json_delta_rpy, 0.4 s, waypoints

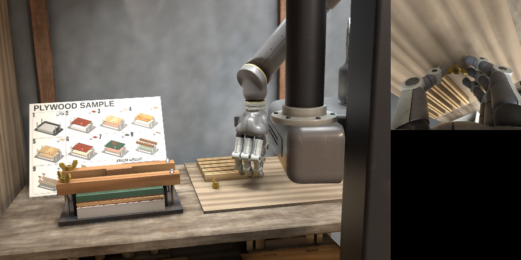R 576 170 884, 0 0 -100, -88 48 0, 46, tips 0 -33 176, 30 28 177, 0 36 179, -30 28 177. Base. Camera -628 272 1265, 98 6 -21, 5 -100 -3

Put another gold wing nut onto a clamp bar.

{"arm": {"position": {"x": -78.6, "y": 106.2, "z": 53.6}, "rotation": {"roll": -0.3, "pitch": -0.2, "yaw": -28.0}, "grip": 0.21, "thumb": {"thumb_x": 0.0, "thumb_y": 6.8, "thumb_z": -1.4}, "index": {"index_x": 0.0, "index_y": -0.4, "index_z": -0.2}, "middle": {"middle_x": 0.0, "middle_y": -10.7, "middle_z": -2.3}, "ring": {"ring_x": 0.0, "ring_y": -0.3, "ring_z": -0.1}}}
